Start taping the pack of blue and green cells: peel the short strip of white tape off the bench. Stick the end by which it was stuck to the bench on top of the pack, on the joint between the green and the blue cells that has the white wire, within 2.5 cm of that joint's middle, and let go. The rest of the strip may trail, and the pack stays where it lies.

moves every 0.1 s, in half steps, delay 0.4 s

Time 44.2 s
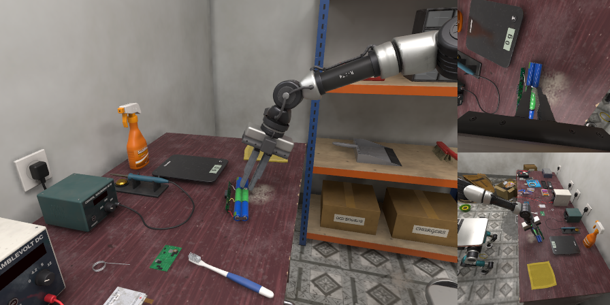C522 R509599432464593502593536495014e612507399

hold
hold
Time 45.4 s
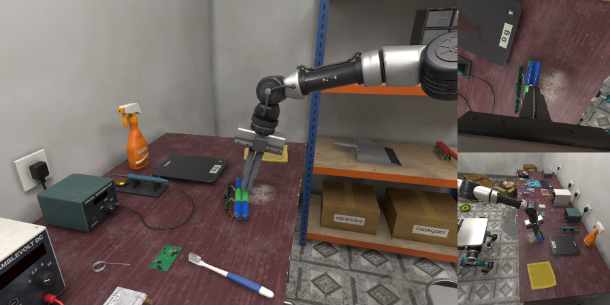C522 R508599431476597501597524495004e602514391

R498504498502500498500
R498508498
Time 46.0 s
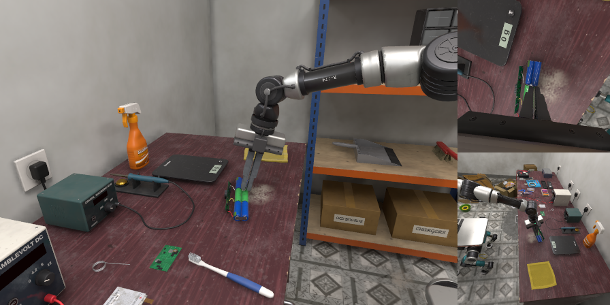C522 R508599431476597501597524495004e602514391

hold
hold
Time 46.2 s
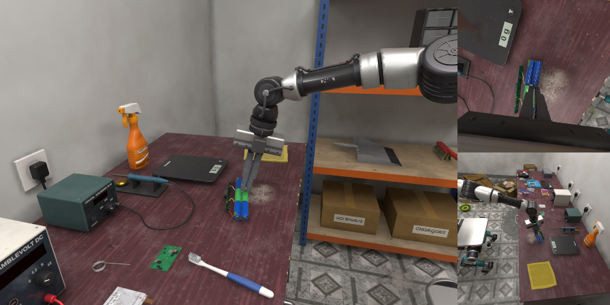C522 R508600431477597502597523495005e601515390

R502504502
R502496502
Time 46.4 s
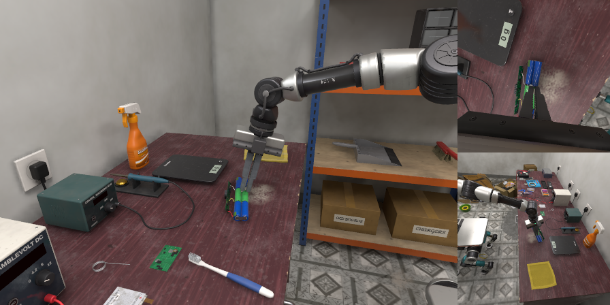C522 R508600431477597502597523495005e601515390

R506494502
R510496499500502500508
R510498499
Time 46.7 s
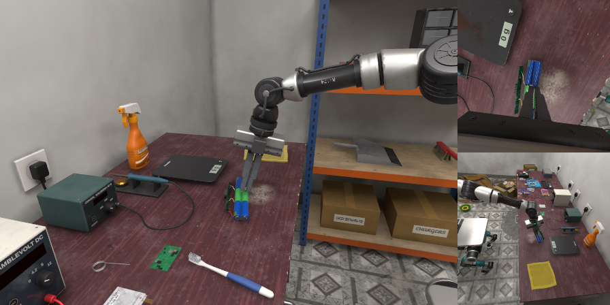C522 R508600431477597502597523495005e601515390

R506500500
hold
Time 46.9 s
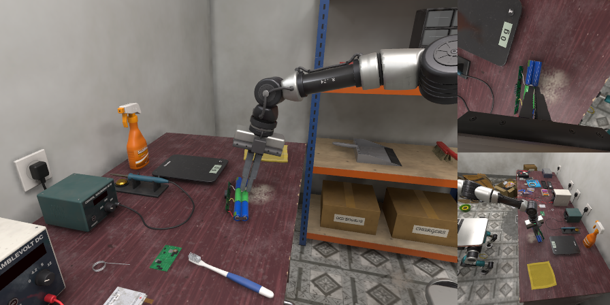C522 R508600431477597502597523495004e601515390

R500502500
hold
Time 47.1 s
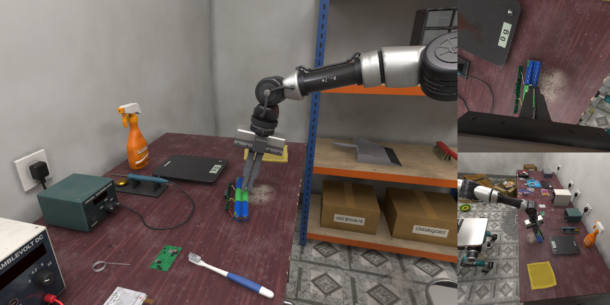C522 R509600431477597502597523495012e602514390

hold
R500500500
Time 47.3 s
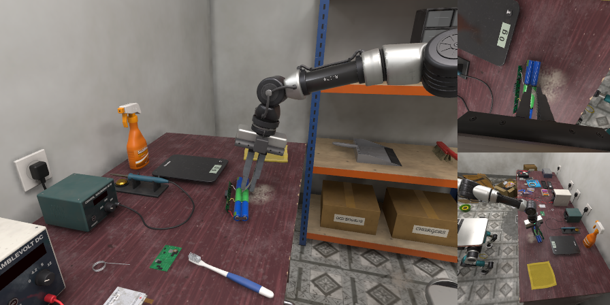C522 R509600431477597502597523495013e603513392

hold
hold
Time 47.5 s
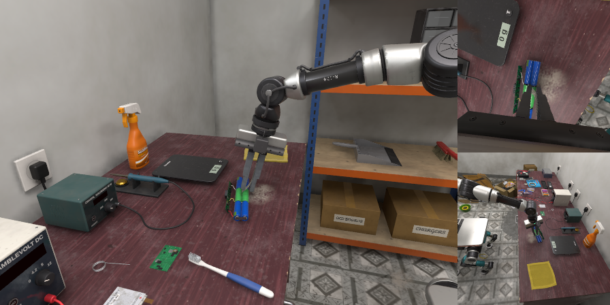C522 R510600431477597502597523495013e603513392

hold
R506502502500498500513
R512504501
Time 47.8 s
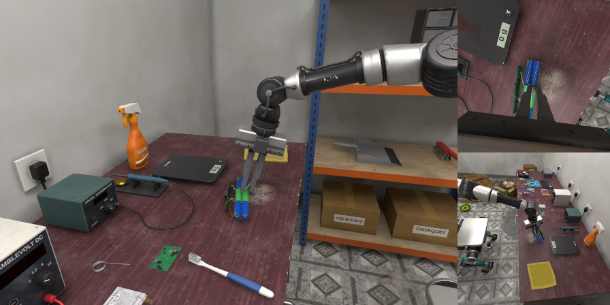C522 R510600431477597502597523495013e603513392

R512512501
R508518499
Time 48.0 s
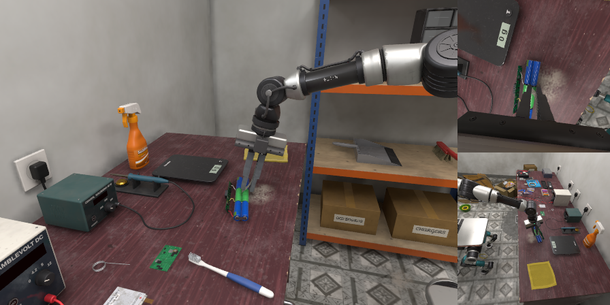C522 R510600431477597502597523495013e603513392

R502516500
hold
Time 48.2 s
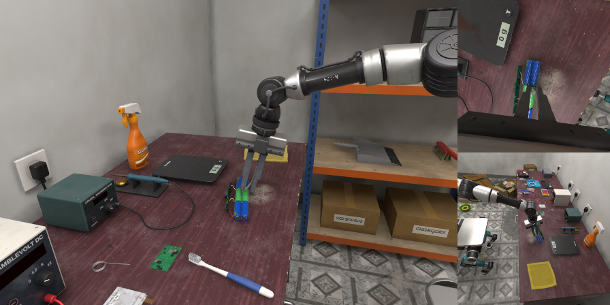C522 R510600431477597502597523495025e603513392

R504514500
R508514499498500498506
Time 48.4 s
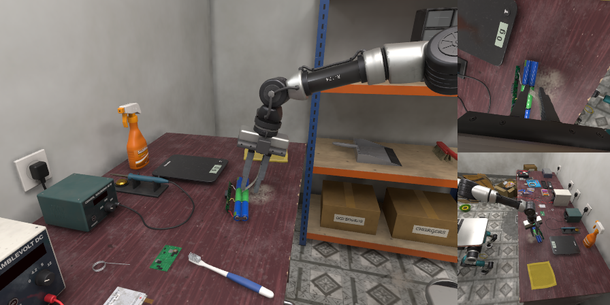C522 R511601431477597502597523495026e605512393

R510514499
R512514499500500498506
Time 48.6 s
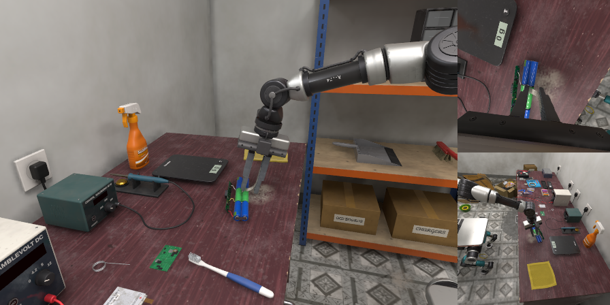C522 R511601431476597502597524495026e605512393

R514514499
R514512499500500498506
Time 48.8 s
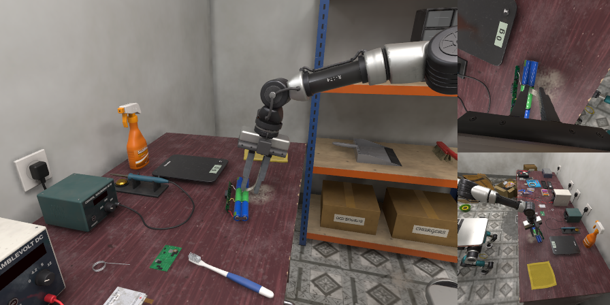C522 R511601431476597502597524495026e605511394

R514514499
R512508499500500498506
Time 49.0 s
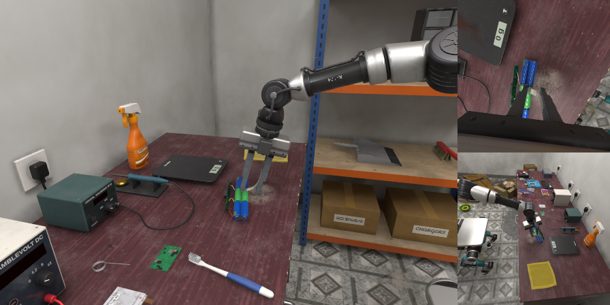C522 R512602431476597501597524495037e606511394

hold
hold
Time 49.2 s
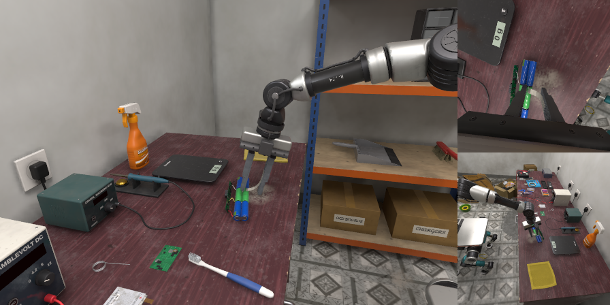C522 R513602431476597501597524495044e607510395

R504498500500500496497
R502490500500500498500
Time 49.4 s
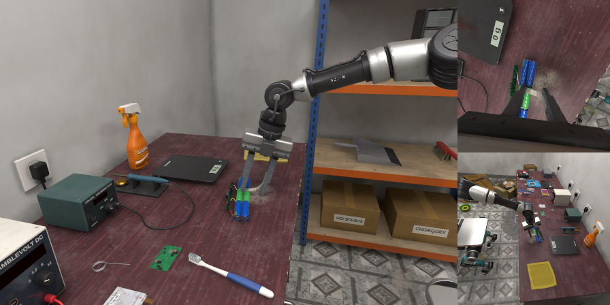C522 R513603431476597501597524495050e608510396

R498486500500500502496
R494484498500500506500
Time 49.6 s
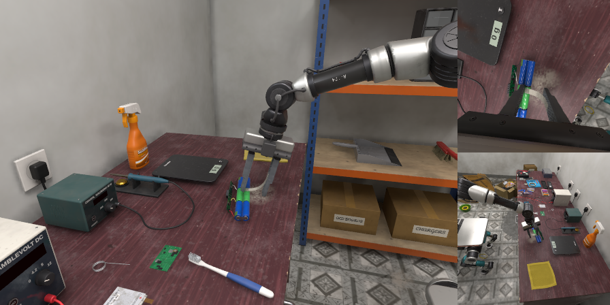C522 R514603431476597501597525495051e608509396

R496488498500500506503
hold
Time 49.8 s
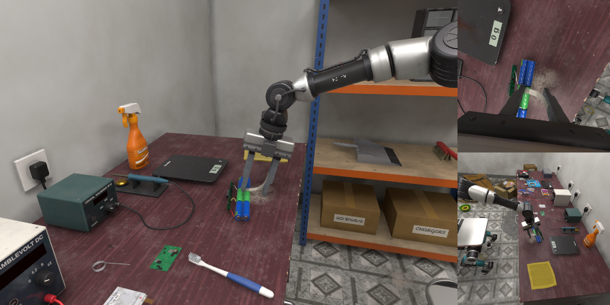C522 R514602431476597501597524495048e608509396

R500498500
hold
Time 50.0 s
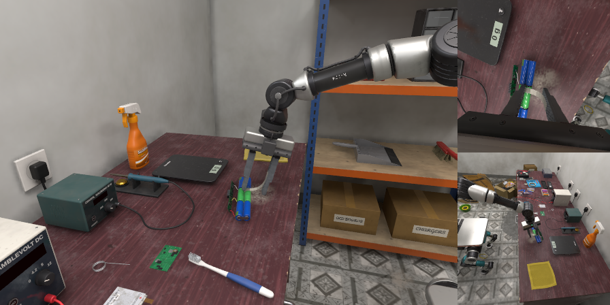C522 R514602431476597501597524495046e609508396

hold
hold
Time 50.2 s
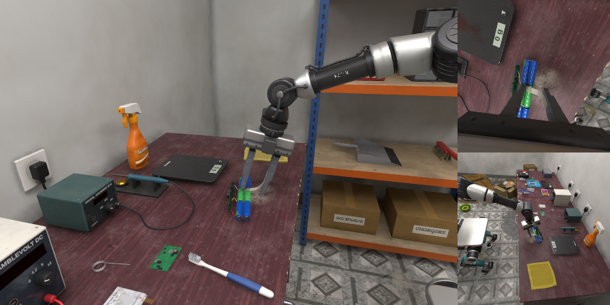C522 R513600431474596502596526495049e610507397

hold
R504490500500500506500
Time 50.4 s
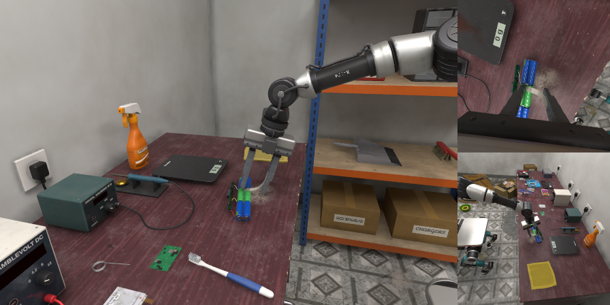C522 R513600431473596502596527495049e610506397

R510476501501500512500
R522454500499500518500
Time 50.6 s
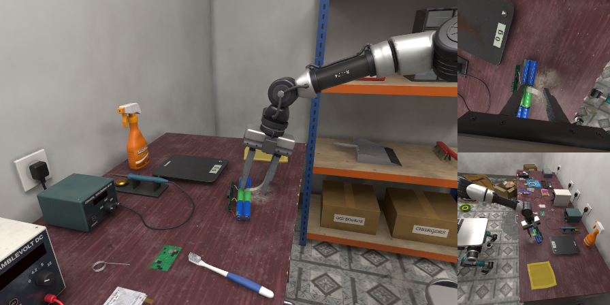C522 R513600431473596502596527495049e610506397

R530436500500500522500
R542416497500500524500
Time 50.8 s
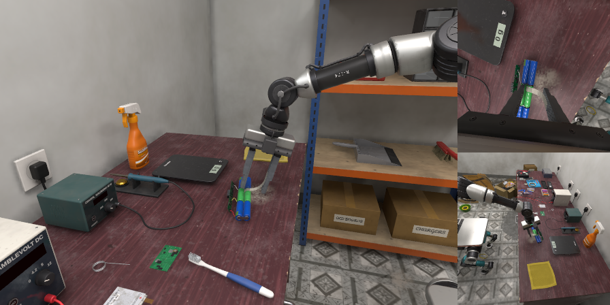C522 R513600431473596502596527495049e610506397

R548400498500500524510
R550396496500500520500
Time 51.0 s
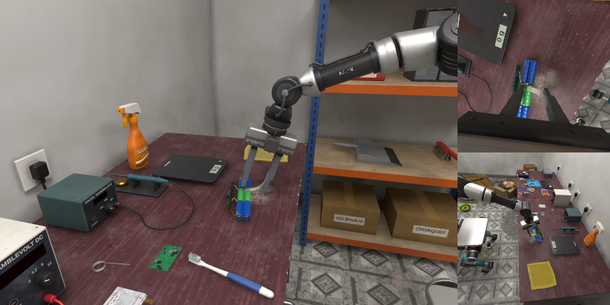C522 R514598431470595502595530495049e612504399

R546404497499500518518
R536424497499500512500
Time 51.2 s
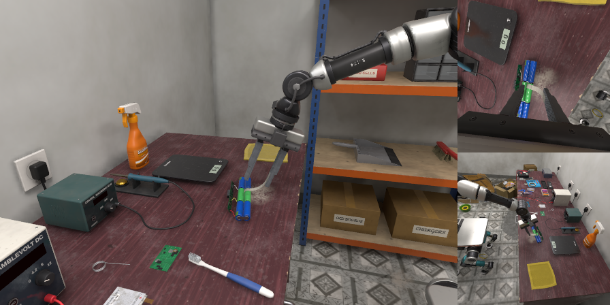C522 R517593431464593502593536495049e619498402

R526446498501500510500
R514468499
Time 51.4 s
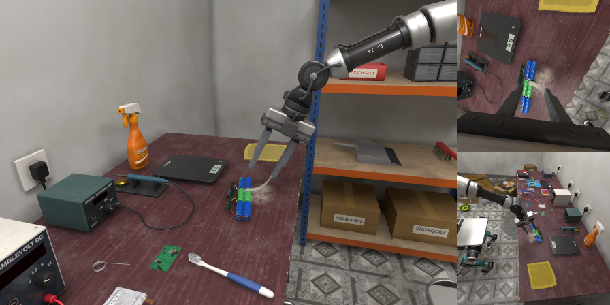C522 R521584431457590503590543495059e627490404

hold
hold
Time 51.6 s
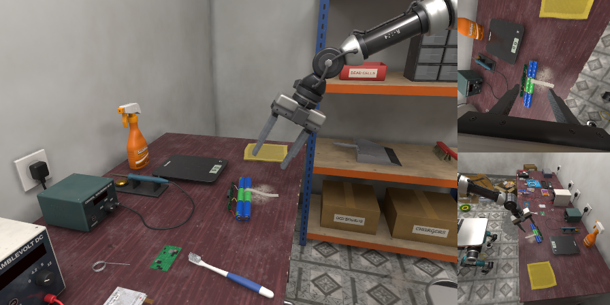C522 R525576431453588503588547495076e635483405

hold
hold
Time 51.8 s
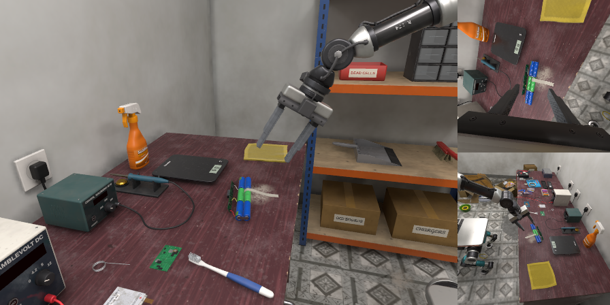C522 R526573431451587503587549495076e640479405

hold
hold
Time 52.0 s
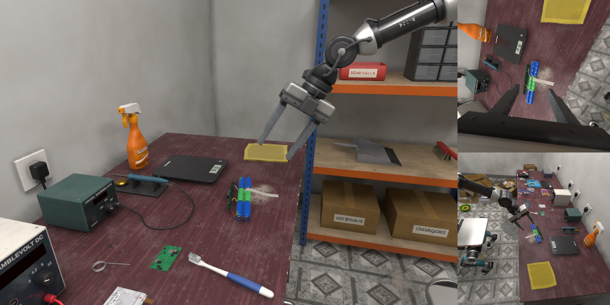C522 R527571430450586503586550496076e641477405

hold
hold
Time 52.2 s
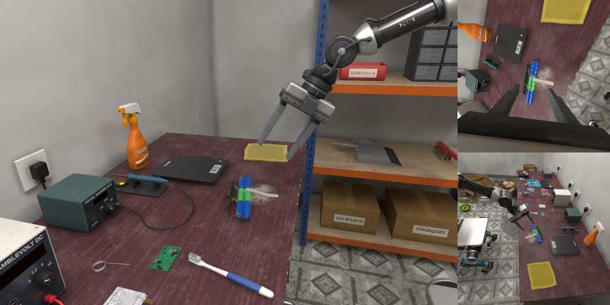C522 R527571430450587503586550496076e641477405

hold
hold
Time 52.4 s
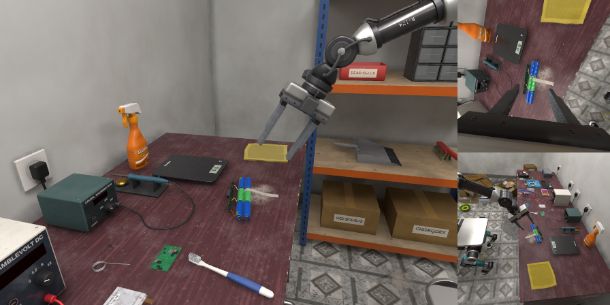C522 R527571430450587503586550496076e641477405

hold
hold
